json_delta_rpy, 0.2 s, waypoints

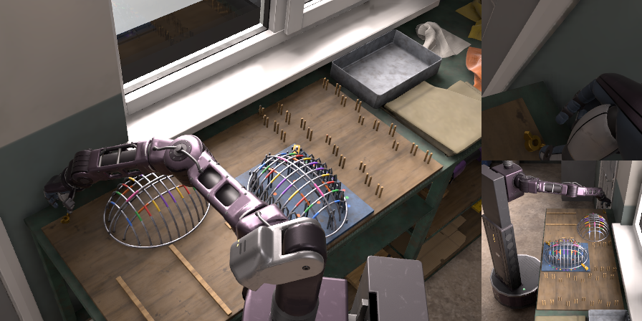R 609 -454 68, -1 0 -100, 95 -30 -1, 16, tips 12 19 105, 13 59 105, 5 37 62, -8 34 56, -18 33 50. Base. Camera 106 455 1269, 5 -68 -73, -99 -10 3

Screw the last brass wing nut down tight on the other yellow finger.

{"arm": {"position": {"x": -0.3, "y": 0.0, "z": -12.7}, "rotation": {"roll": -0.2, "pitch": -0.3, "yaw": 0.0}, "thumb": {"thumb_x": 0.1, "thumb_y": -0.1, "thumb_z": 0.0}, "index": {"index_x": -0.5, "index_y": -0.7, "index_z": 0.7}, "middle": {"middle_x": -0.1, "middle_y": -0.6, "middle_z": -0.9}, "ring": {"ring_x": 0.0, "ring_y": 0.1, "ring_z": -0.6}, "little": {"little_x": 0.4, "little_y": 0.1, "little_z": -0.8}}}
